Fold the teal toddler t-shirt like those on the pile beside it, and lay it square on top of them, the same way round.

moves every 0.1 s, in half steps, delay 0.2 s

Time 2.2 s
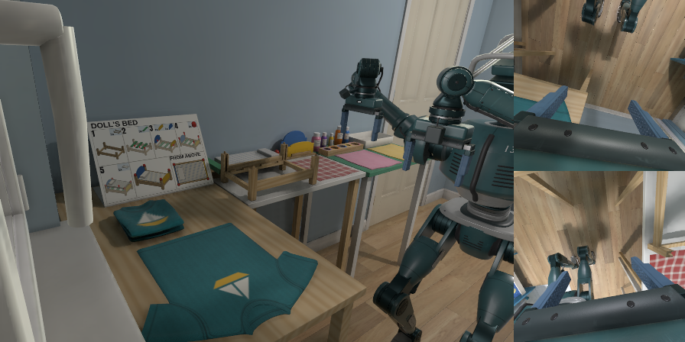C520 R589563522500600501436499577110e607528592 L605564433500600500564500423110e672537411

hold
B502498500
B509494499
B518489497
B527483496
B535477495
B541472495
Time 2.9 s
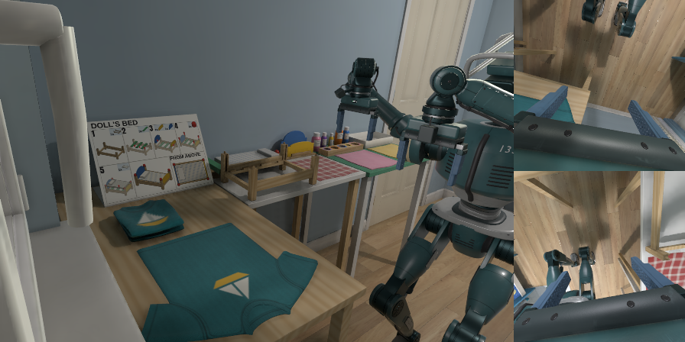C520 R583563522500600501436499577110e603528592 L599564432500600500563500423110e668537411

B547469494
B551466493
B555464492
B556463492
B556463493
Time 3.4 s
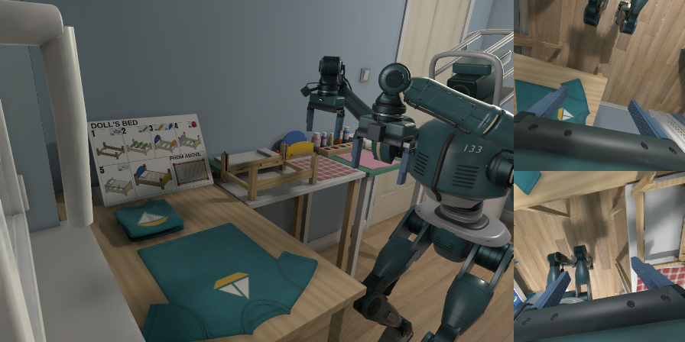C520 R555563521500600501438499578110e578528591 L569564432500600500562500421110e639537408

B555464493
B552466493
B547468493
B541472494
B535477495
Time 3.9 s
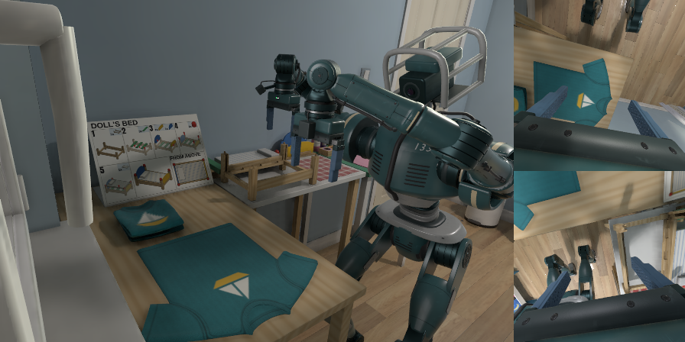C520 R521563522500600501440499580110e546528591 L532564431500600500559500420110e601537406

B528482497
B519487498
B510493499
hold
hold
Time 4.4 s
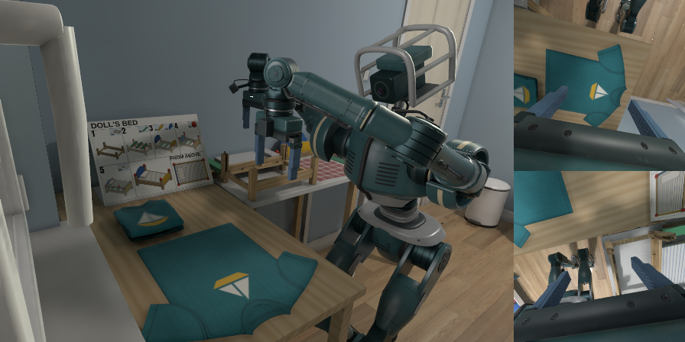C520 R503563522500600501441500581110e526528591 L513564432500600500558500419110e579537406

hold
hold
hold
R500496500 L500496500
R500484500e500484500 L500484500e500484500
R500470500e500468500 L500468500e500468500
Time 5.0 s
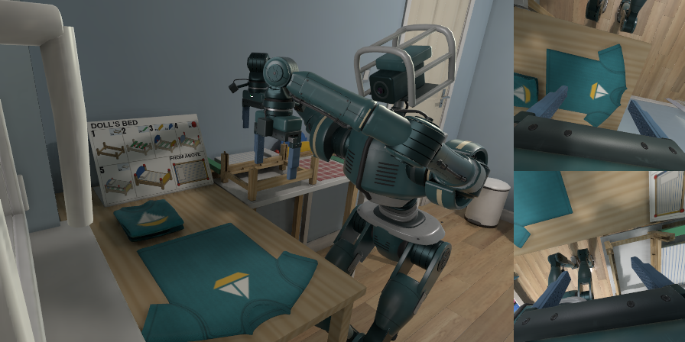C520 R503563522500600501441499581110e526528591 L513564432500600500558500419110e578537406

R500456500e500456500 L500456500e500456500
R500446500e501452498 L500448500e500452504
R500446500e501452498 L500448500e500452504
R502456501e500456500 L500454500e500456500
R500458500e500456500 L500456500e500456500
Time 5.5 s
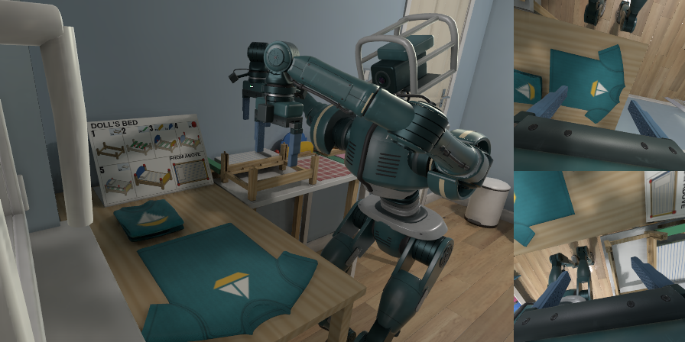C520 R503556522500600501441499581110e526520591 L513556432500600500558500419110e578528407

R500458500e500456500 L500458500e500458500
R500458500e500458500 L500458500e500458500
R500460500e500458500 L500462500e501460498
R500470500e497464503 L500470500e500464494
R500486500e497480503 L500486500e500480494
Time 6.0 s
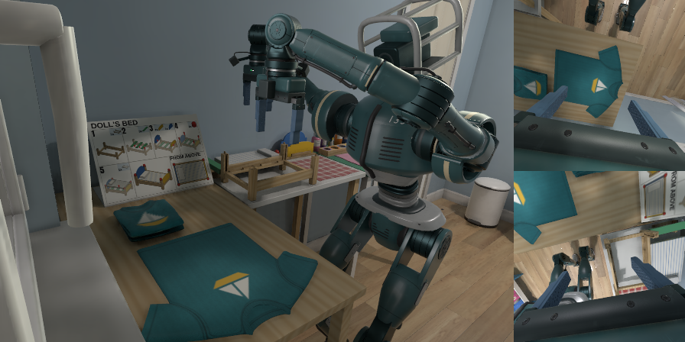C520 R503542522500600501441499581110e526508591 L513543432500600500558500419110e578516407

hold
hold
hold
hold
hold
